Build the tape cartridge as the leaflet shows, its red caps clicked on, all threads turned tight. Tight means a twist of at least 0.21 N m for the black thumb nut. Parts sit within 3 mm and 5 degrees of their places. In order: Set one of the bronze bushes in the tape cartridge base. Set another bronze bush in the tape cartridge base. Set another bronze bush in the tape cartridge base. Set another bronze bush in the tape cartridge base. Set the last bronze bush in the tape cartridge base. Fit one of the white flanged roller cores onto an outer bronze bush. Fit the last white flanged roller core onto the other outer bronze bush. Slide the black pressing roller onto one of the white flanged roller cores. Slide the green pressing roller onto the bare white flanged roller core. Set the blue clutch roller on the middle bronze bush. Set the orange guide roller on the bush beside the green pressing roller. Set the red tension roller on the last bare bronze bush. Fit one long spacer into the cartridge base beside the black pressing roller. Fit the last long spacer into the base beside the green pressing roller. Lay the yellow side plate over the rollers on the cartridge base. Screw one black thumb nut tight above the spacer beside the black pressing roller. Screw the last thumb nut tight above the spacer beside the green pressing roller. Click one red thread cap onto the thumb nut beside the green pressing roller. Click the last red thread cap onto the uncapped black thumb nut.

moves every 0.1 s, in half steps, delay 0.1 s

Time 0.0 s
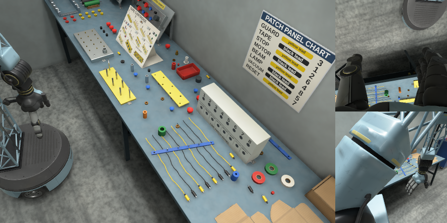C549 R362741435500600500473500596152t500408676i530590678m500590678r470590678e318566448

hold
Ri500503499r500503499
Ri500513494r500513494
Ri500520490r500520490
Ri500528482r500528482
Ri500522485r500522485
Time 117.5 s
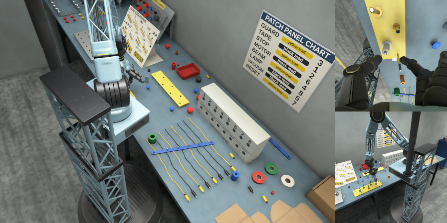C549 R443782543505599486594500535048t500463676i530624658m500535678r470623659e429602518

R612458516504458502500
R610480516504458502500
R608498516502460502500e568500505
R606506518502460502500r500503497e556510513
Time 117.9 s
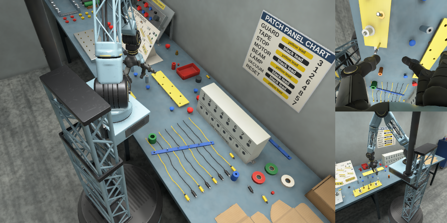C549 R464771546507599491580500560059t500458676i530624657m500541678r470623659e446595512

R604506516504460502500e550512515
R604506516504460502500e550512515
R608508514504462502500e554516515
R608508516502460502500e556518515
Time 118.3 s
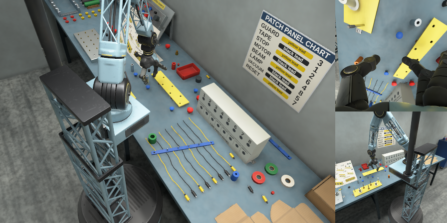C549 R488772549506600495557500582059t500458676i530624657m500541678r470623659e458597515

R608508516502460502500e558520515
R606508516502458504500e558522515
R608510516502458504500e564524513
R610510516502458504500e578524505
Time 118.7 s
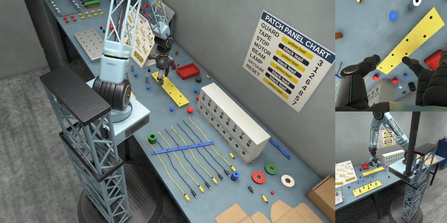C549 R510774553505600498531501595059t500458676i530624657m500541678r470622659e470602518

R612510516502458504500
R616510518502456504500
R618510518502454504500
R622512518502454502500
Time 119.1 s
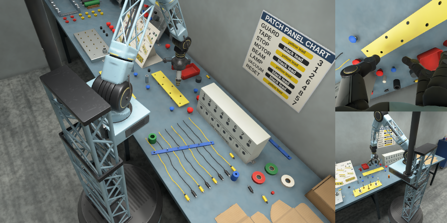C549 R530776555502600499504501600059t500458676i530624657m500541678r470622659e488607518

R624514518500454502500
R626514520500452500500
R624516520502452500500e584550492
R624518518502454500500
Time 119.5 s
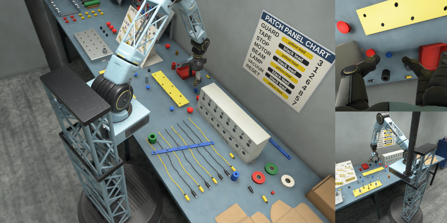C549 R559779560500600499466501594059t500458676i530624657m500541678r470622659e508616515

R620522516502456500500
R612524516502458498500
R596524516502464498500
R572522513502472498500
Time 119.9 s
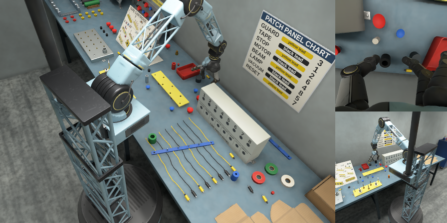C549 R583783563499600500438500578059t500458676i530624657m500541678r470622659e525628513

R548518509502482498500
R522510502
R506502502500498498500
R498498502
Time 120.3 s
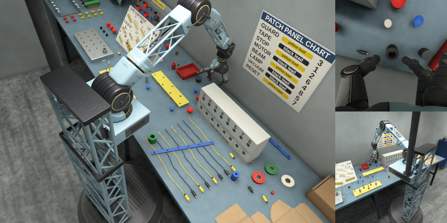C549 R595787564499600500427500569059t500458676i530624657m500541678r470622659e533636511

hold
hold
R498514502
R494532504
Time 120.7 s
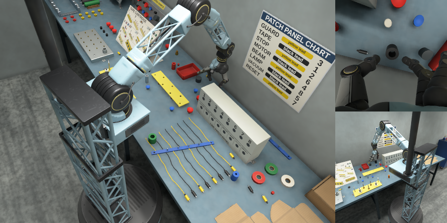C549 R594787565500600500427500568059t500458676i530624657m500541678r470622659e532636512

R494548504
R498550502t500502500m500498500r500502498
R500538500502500500500t500505500m500494500
R500524500
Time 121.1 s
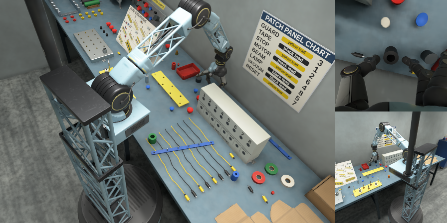C549 R594795565500600500427500569059t500458676i530624657m500541678r470622659e534641514

R500510500t500505500m500494500
R498502500t500505500m500494500
Rt500505500m500494500
Rt500506500m500494500
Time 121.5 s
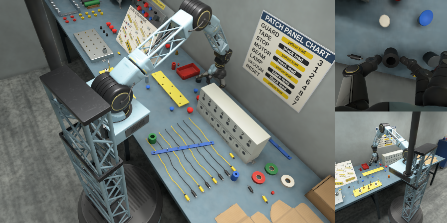C549 R594798565500600500427500568047t500463676i530624657m500534678r470621660e535644514

Rt500501500m500499500
R500500500t500504499i500498502m500493498r500502498
Rt500507498i500493506m500487496r500499501
R500494500t500510497m500484495r500494504
R500484500i500492506r500492506
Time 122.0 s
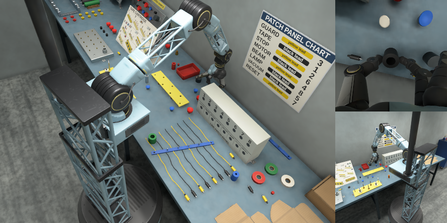C549 R594798565500600500427500568042t500465676i530623659m500531678r470620661e535643514

R500470500t500511497i500492506m500484495r500492506
R500460500i500492506m500484496r500492505
R500446500i500492505r500492505
R494438500i500492505r500492505e476458492
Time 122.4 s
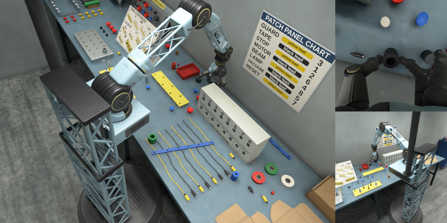C549 R594793565500600501427500569040t500466676i530613666m500530678r470612667e534640513

R464438503i500492505r500492505
R424448509i500492505r500492504
R394464512i500492505
R380476512
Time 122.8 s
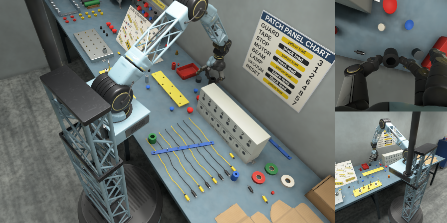C549 R586781566500600501427499569040t500466676i530604672m500530678r470602673e527629511

R374486510i500496502r500495502
R374488512
R374490514
R374490514
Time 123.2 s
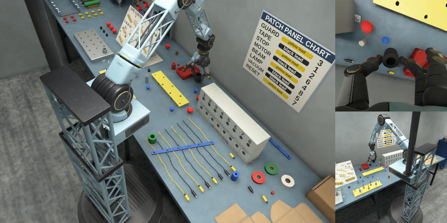C549 R561777569500600501427500569040t500466676i530597676m500530678r470596676e513619514

R372490514i500499500e424468519
R372488514
R370490514
R372492514i500498500
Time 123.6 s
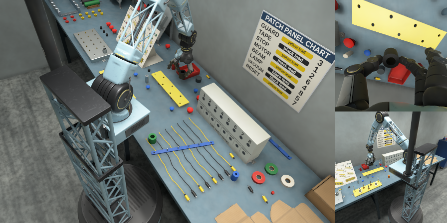C549 R535775572500600501427500569040t500466676i530596676m500530678r470595676e498611517

R374492514
R372490514
R372490514
R372492512
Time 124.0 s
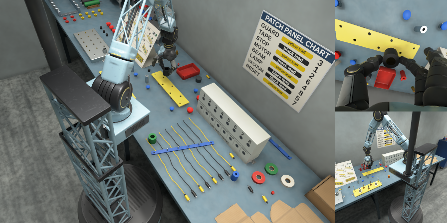C549 R508774576500600501427500569040t500466676i530594676m500530678r470595676e482607520

R374494512
R374492514e418490506
R372492514
R370494512
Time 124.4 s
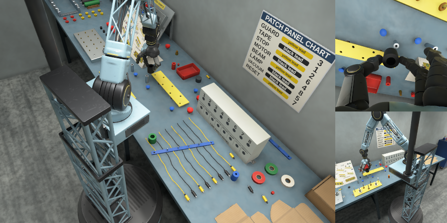C549 R482772579500600501427500569040t500466676i530594676m500530678r470595676e466604522

R372496512
R374496512500498502500
R374494514
R372496514
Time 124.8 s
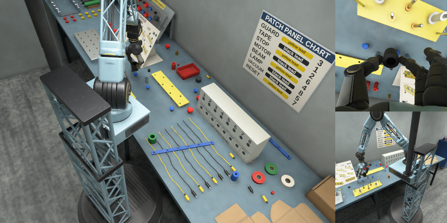C549 R456771582500600501427500568040t500466676i530594676m500530678r470595676e450603522

R372498514
R374502512e416514500
R384508512e422518503
R394512510e434520505
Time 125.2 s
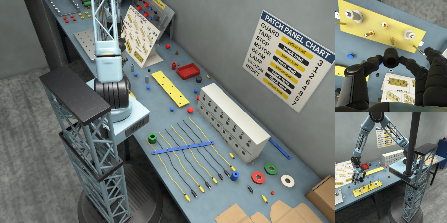C549 R430771585500600500427500568040t500466676i530594676m500530678r470595676e434605522

R418516508e452520507
R442518505e466520509
R470512501e484512506
Re496504504
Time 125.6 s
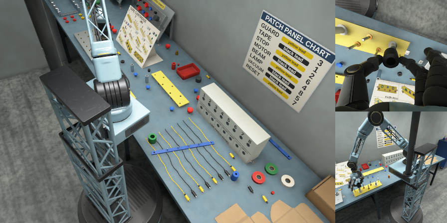C549 R413774587500600500427500568040t500466676i530594676m500530678r470595676e422609524

hold
hold
R500516498500500500500
R498530498
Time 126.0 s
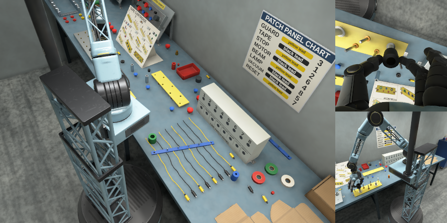C549 R410775587500600501427499568040t500466676i530594676m500530678r470595676e421609524

R498530498
R500520500
R502514500
R502512500
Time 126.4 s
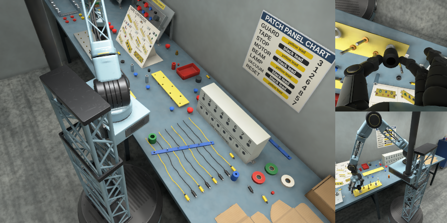C549 R410780587500600500427500568040t500466676i530594676m500530678r470594676e420613527

R500508500
hold
hold
hold
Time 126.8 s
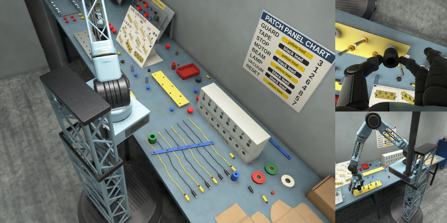C549 R410782587500600500427500568040t500466676i530594676m500530678r470594676e420614528

R500512500
R500526500
R500540498
R500544498
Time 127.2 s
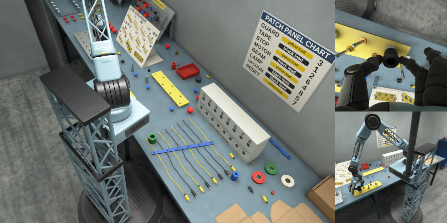C549 R410786587500600500427500568040t500466676i530594676m500530678r470594676e420616530

R502534498
R502520500t500507498m500488496
R500508500500500500500t500502499m500496499
R500504498t500499500m500501500
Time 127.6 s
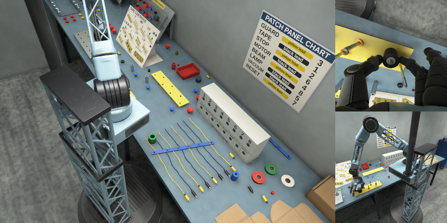C549 R410792587500600500427500568041t500466676i530594676m500530678r470594676e420621534

R500504498
Rt500499500m500501500
Rt500499500m500501500
Rt500497500i500504498m500503500r500504498
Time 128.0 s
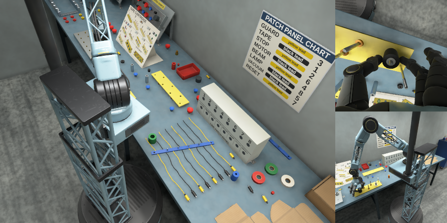C549 R410793587500600500427500568044t500465676i530594676m500532678r470594676e419621534

Rt500493500i500512494m500508500r500513494
Rt500492500i500516491m500508500r500520489
Rt500495500i500521488r500519488
Ri500515491r500515490
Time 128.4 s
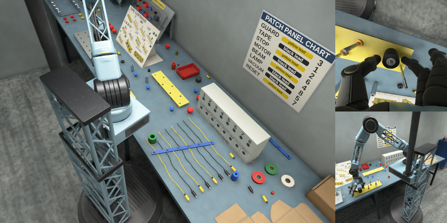C549 R410793587500600500427500568057t500459676i530606670m500539678r470609669e419621534

R500494500i500511493m500501500r500512491
R500486500i500508494r500508493
R502474500i500506495
R502464500r500502498
